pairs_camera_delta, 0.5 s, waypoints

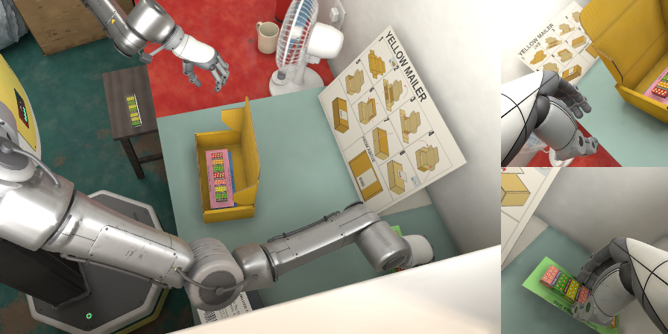R 368 216 1009, 3 45 89, 98 -18 6, 31, tips 14 25 134, 25 72 135, 7 72 135, -11 70 131. L -118 -226 1128, 10 48 87, -98 -12 18, 40, tips 14 -23 134, 25 -79 135, 7 -79 135, -11 -79 131. Base. Camera 1823, 4 -46 -89

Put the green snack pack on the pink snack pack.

R: position x=-2 y=-1 z=-1 grip=-15 thumb thumb_x=+1 thumb_y=+15 thumb_z=-3 index index_x=-1 index_y=-7 index_z=-2 middle middle_x=-1 middle_y=-6 middle_z=-2 ring ring_x=+0 ring_y=+0 ring_z=+0 | L: position x=-1 y=+0 z=-1 rotation rx=+0.0 ry=+0.1 rz=+0.0 grip=+1 thumb thumb_x=+0 thumb_y=+1 thumb_z=+0 middle middle_x=+0 middle_y=-1 middle_z=+0 ring ring_x=+0 ring_y=-1 ring_z=+0 | base forward=+0 left=+0 turn_left=+0.0
